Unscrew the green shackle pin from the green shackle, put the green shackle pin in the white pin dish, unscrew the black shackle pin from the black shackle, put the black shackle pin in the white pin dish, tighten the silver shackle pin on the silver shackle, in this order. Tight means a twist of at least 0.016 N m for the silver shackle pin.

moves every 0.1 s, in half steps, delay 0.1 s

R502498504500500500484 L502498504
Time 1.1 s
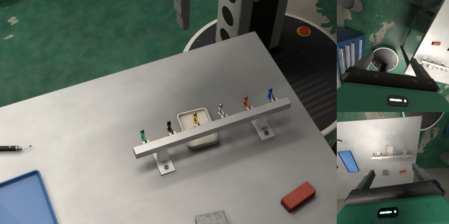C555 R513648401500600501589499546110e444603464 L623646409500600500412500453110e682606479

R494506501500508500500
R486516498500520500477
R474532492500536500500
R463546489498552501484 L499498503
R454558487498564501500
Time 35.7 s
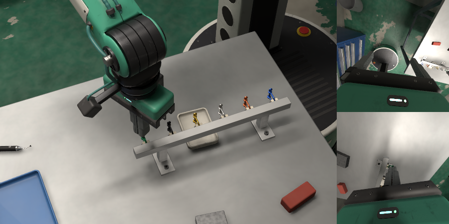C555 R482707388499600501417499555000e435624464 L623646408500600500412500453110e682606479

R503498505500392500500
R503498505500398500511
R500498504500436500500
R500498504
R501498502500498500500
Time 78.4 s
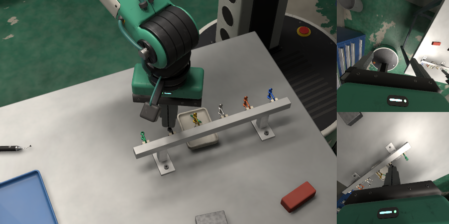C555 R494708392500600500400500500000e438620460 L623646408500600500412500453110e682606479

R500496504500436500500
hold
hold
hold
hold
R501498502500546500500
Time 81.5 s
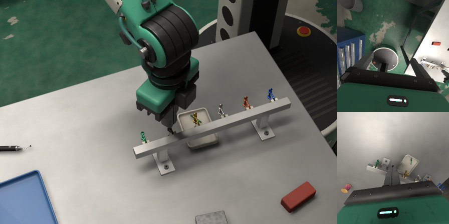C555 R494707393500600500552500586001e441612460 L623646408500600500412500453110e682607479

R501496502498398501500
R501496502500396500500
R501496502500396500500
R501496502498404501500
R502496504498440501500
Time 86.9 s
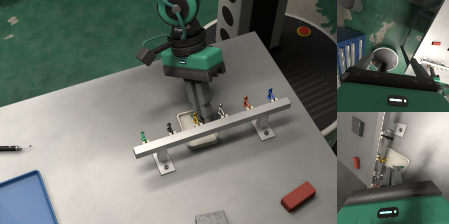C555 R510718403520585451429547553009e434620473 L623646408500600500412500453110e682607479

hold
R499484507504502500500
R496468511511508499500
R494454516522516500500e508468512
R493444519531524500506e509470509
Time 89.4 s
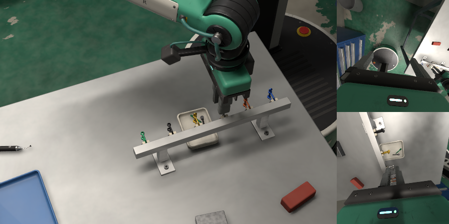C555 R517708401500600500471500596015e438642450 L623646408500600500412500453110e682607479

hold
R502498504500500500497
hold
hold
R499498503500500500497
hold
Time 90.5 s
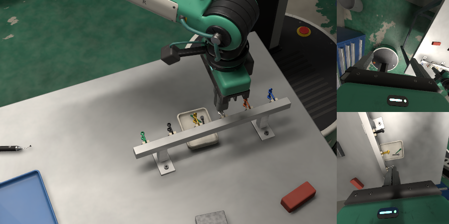C555 R517708401500600500471500596001e438642450 L623646408500600500412500453110e682607479

R501496502500500500500
hold
hold
R501498502500544500500
R501498502500590500500
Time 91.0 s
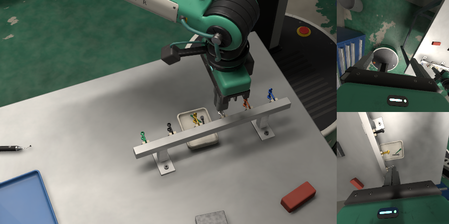C555 R517708401500600500471500596000e438643450 L623646408500600500412500453110e682607479

R501498502500606500500
R501498502497608499500
R501498502497608499500
R501498502500608500500
R501498502500608500500
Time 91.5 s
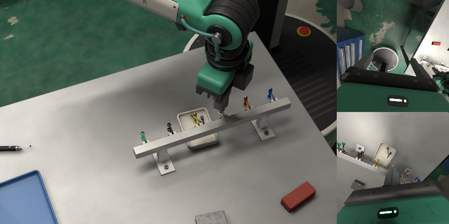C555 R517708401500600500561500579000e438642450 L623646409500600500412500453110e682607479

R501498502499606498500
R501498502499606498500
R501498502500608500500
R501498502500608500500
R501498502497606499500
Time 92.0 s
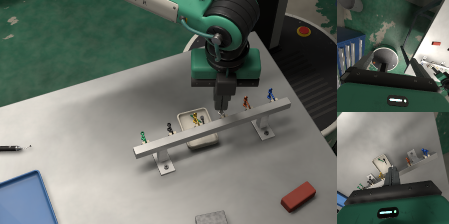C555 R517708401500600501599500488000e439643450 L623646409500600500412500453110e682607479

R501498502497606499500
R501498502500608500500
R501498502500606500500
R501498502499606498500
R501498502499608498500
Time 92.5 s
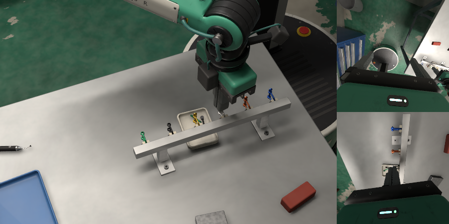C555 R517708401500600500542501409000e439643450 L623646408500600500412500453110e682607479

R501498502500600500511
R501498502500562500500
hold
hold
R500496504498500501500
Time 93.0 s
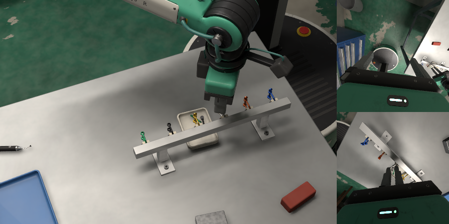C555 R518708401500600501475501403011e439643450 L623646408500600500412500453110e682607479

hold
hold
hold
R499498503500454500500
R499498503500406500500
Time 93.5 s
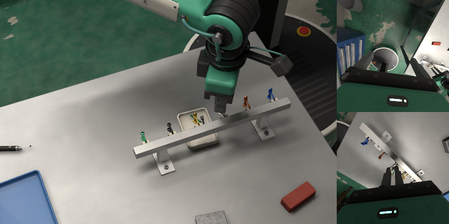C555 R518708401500600500479500402011e438642450 L623646408500600500412500453110e682607479

R499498503500392500500
R501498502500392500500
R501498502500390500500
R501498502500390500500
R499498503499390503500
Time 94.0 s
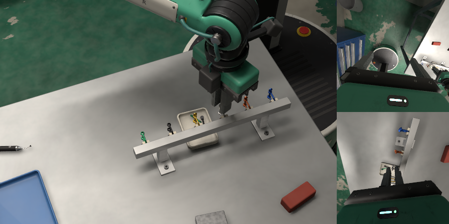C555 R517708401501600500580500440011e438642450 L623646408500600500412500453110e682607479

R499498503498390501500
R500498504500390500500
R500496504501392502500
R501496502501392502500
R500498500500392500500
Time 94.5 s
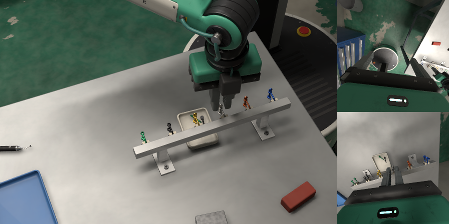C555 R517708401500600500595500530011e438642450 L623646409500600500412500453110e682607479

R499498503500392500500
R500498504498390501500
R500498504498390501500
R499498503500390500500
R501498502500390500500
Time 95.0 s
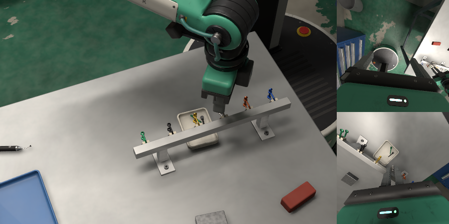C555 R517708401500600500522500597011e438642451 L623646409500600500412500453110e682607479

R501498502498390501500
R499498503498390501500
R499498503501392502500
R501496502501390502500
R501498502498390501500
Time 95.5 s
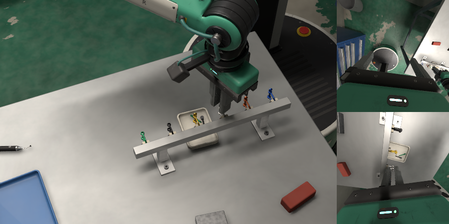C555 R517708401500600501427499568011e438642450 L623646409500600500412500453110e682607479

R499498503498392501500
R500498504500390500500
R499498503500390500500
R499498503500392500500
R501496502500392500500
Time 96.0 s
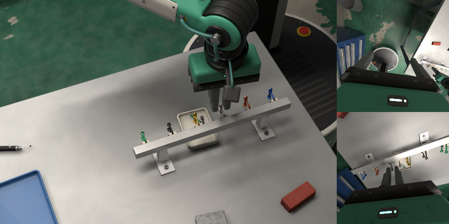C555 R517708401500600500404500471011e438642451 L623646408500600500412500453110e682607479

R501496502500398500500
R501498502500438500500
hold
R499498503498496501500
R500498504498500501497
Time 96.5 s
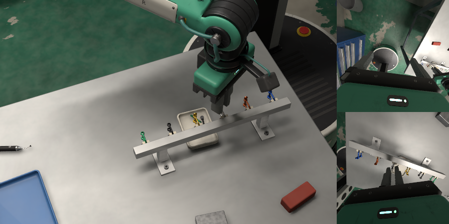C555 R517708401500600500438500422011e438642450 L623646408500600500412500453110e682607479

hold
hold
R501498502500500500497
hold
hold
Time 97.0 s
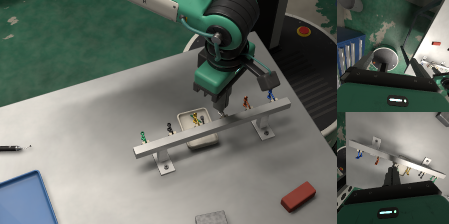C555 R517708402500600500437500422001e438642450 L623646409500600500412500453110e682607479

R498498501500508500500
R498498501500546500500
R498498501500588500500
R498498501500606500500
R498498501498612501500
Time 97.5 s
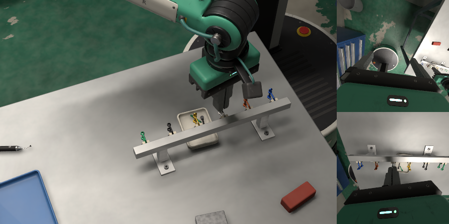C555 R517708402500600501410501456001e438642450 L623646409500600500412500453110e682607479

R498498501498612501500
R498498501498610501500
R498498501500612500500
R498498501500610500500
R498498501498610501500
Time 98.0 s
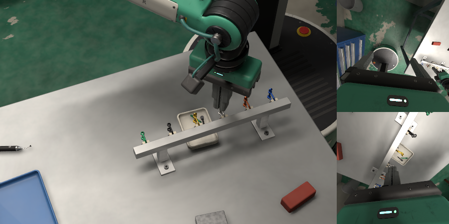C555 R517708402501600501417500556001e438642450 L623646408500600500412500453110e682607479

R498498501498612501500
R496498502500612500500
R496498502500610500500
R496498502500612500500
R496498502500612500500
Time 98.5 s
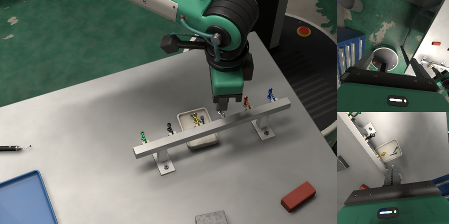C555 R518708401501600500507500600001e438641451 L623646408500600500412500453110e682607479

R496498502501610502500
R496498502501610502500
R496498502500612500500
R496498502500612500500
R496498502500612500500
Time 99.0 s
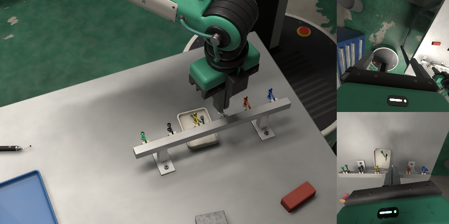C555 R517708401501600500590499543001e438641451 L623646408500600500412500453110e682607479

R496498502501610502500
R496498502501610502500
R498498501498612501500
R498498501498610501500
R498498501500610500500
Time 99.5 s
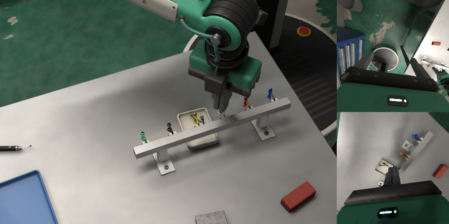C555 R517708401500600500577500436001e438642450 L623646409500600500411500453110e682607479

R498498501500612500500
R498498501500612500500
R498498501498610501500
R498498501498604501511
R498498501500564500500
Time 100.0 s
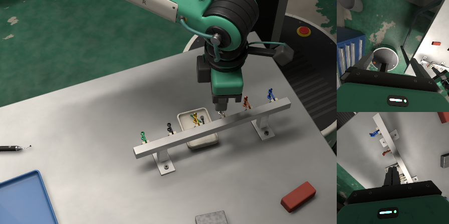C555 R517708401500600500494500400001e438642450 L623646409500600500412500453110e682607479

R498498501500522500500
hold
hold
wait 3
R502498504
hold
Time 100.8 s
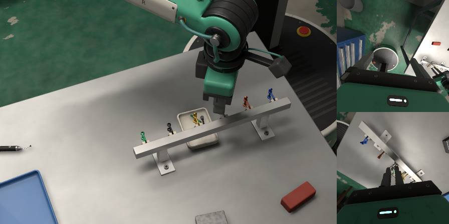C555 R517708401500600500475500403012e438641450 L623646408500600500412500453110e682607479

hold
hold
R500496504498454501500
R500496504498408501500
R499498503500394500500
R501498502500392500500
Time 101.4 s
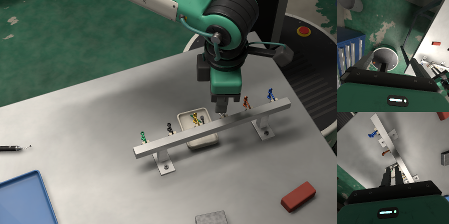C555 R517708402500600500509500400012e438641451 L623646408500600500412500453110e682607479

R501498502501390502500
R501498502501390502500
R499498503500390500500
R500498504500390500500
R500498504498392501500
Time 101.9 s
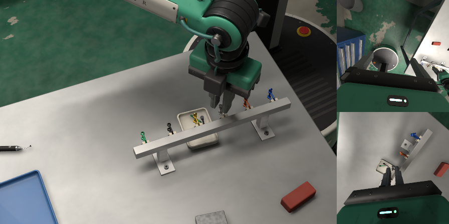C555 R517708401500600500591500458012e438642450 L623646408500600500412500453110e682607479

R501498502498392501500
R501498502500390500500
R501498502501390502500
R499496503499390503500
R500498504500390500500
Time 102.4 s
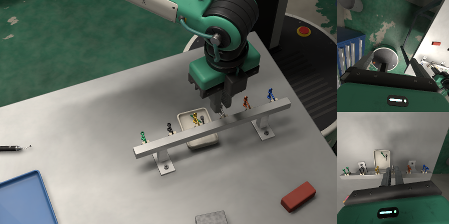C555 R517708401500600500582500558012e438642450 L623646408500600500412500453110e682607479

R500498504500392500500
R501498502498392501500
R501498502498390501500
R499498503501390502500
R499496503501392502500
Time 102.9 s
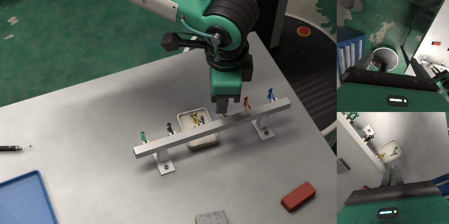C555 R517708401500600500491500600012e438642450 L623646408500600500412500453110e682607479

R502496504500390500500
R502498504500392500500
R499498503498390501500
R499498503498392501500
R499498503500392500500
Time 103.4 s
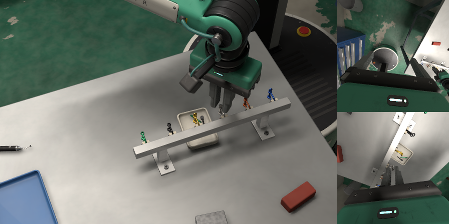C555 R517708401500600500409500542012e438642450 L623646408500600500412500453110e682607479

R501498502500392500500
R501498502500390500500
R502498504500390500500
R502496504498398501500
R499496503498436501500
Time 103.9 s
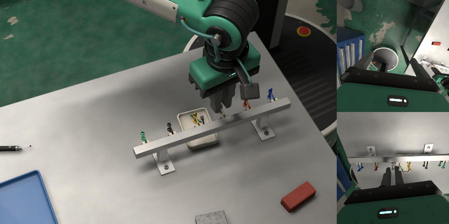C555 R517708401500600500418500442012e438642450 L623646408500600500412500453110e682607479

R499498503
hold
R501498502500500500497
hold
R502498504500500500497
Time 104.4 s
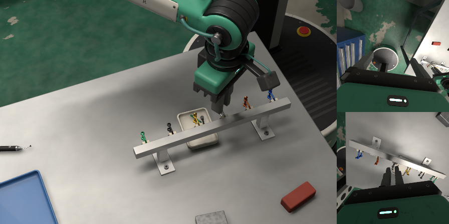C555 R517708401500600500438500422008e438642450 L623646408500600500412500453110e682607479

R500498504
R499498503500508500497
R499498503500544500500
R499498503500584500500
R499498503500600500500
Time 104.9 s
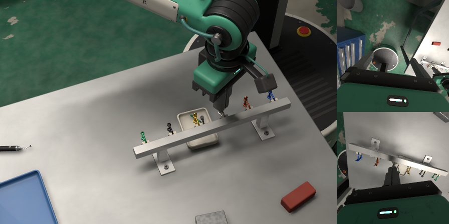C555 R517708401500600500427500432001e438642450 L623646408500600500412500453110e682607479

R499498503500602500500
R499498503500604500500
R499498503500604500500
R499498503500602500500
R499498503500602500500
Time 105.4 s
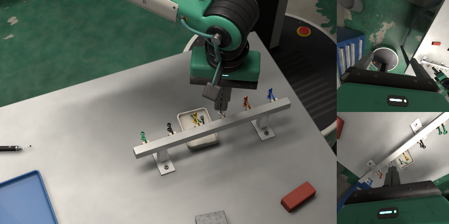C555 R517708402500600500403500523000e438642450 L623646408500600500412500453110e682607479

R499498503500604500500
R499498503500604500500
R499498503500602500500
R499498503500604500500
R499498503500604500500
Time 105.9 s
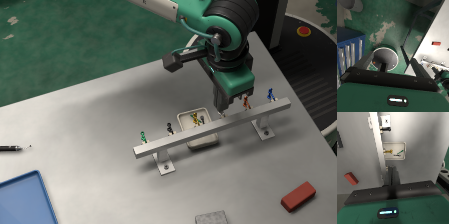C555 R517708401500600500465500594000e438642450 L623646408500600500412500453110e682607479

R499498503500602500500
R499498503500602500500
R499498503500604500500
R499498503500604500500
R499498503500604500500
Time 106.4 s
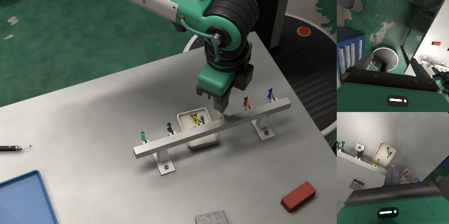C555 R517708401500600500559500581000e438641450 L623646408500600500412500453110e682607479

R499498503500604500500
R499498503500602500500
R499498503500604500500
R499498503500602500500
R499498503500602500500
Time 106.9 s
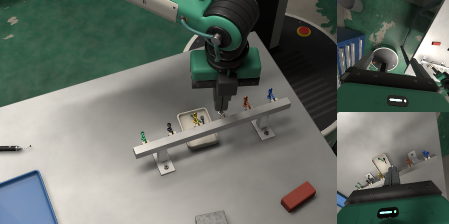C555 R517708401500600500600500494000e438642450 L623646408500600500412500453110e682607479

R499498503500604500500
R499498503500604500500
R499498503500602500500
R499498503500590500500
R499498503500578500500
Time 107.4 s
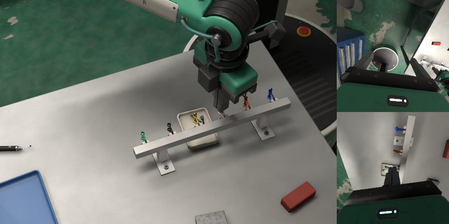C555 R517708401500600500550500414000e438642450 L623646408500600500412500453110e682607479

R499498503498566501500
R499498503498554501500
R499498503500530500507
R500498504500510500500
R502498504500502500507
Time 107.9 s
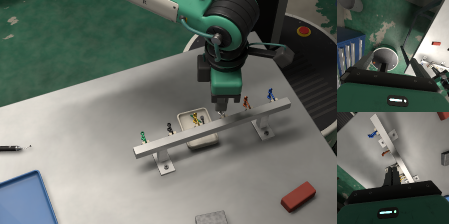C555 R517708401500600500498500400002e438642450 L623646408500600500412500453110e682607479

hold
hold
hold
R499498503
R499498503500500500507
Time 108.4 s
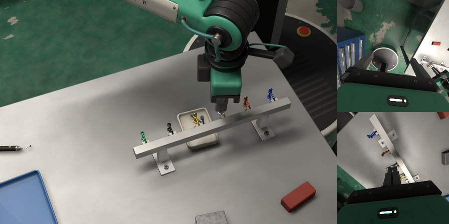C555 R517708401500600500497500400003e438642450 L623646408500600500412500453110e682607479

hold
hold
R501498502500500500512
hold
R500494504
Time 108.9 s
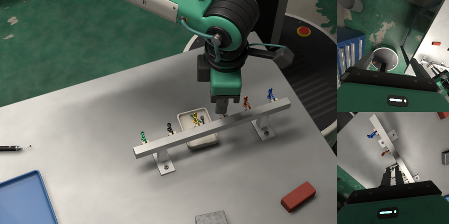C555 R517708401500600500497500400015e439642450 L623646409500600500412500453110e682607479

R500482504
R499468503498500501540
R501448502498500501540
R502430504500500500530
R502424504
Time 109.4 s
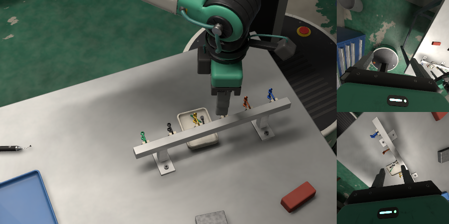C555 R517701401500600500497500400055e438641451 L623646408500600500412500453110e682607479

R499426503
R499440503
R499456503
R499474503
hold
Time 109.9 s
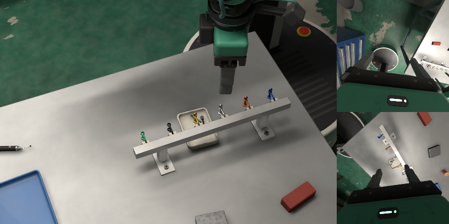C555 R517684401500600500497500400066e439647449 L623646408500600500412500453110e682607479

hold
hold
hold
hold
hold
